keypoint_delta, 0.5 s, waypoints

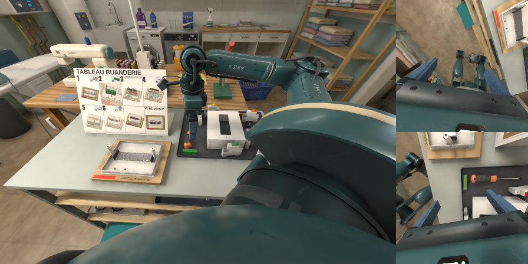R -25 320 366, -6 100 -8, -14 7 99, 110. L -335 170 25, 0 100 0, 71 0 71, 110. Base. Head -45 44. Camera 496, 0 70 72, 100 0 0

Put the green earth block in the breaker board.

R483502492482509515540495518 L501500501 B500500500
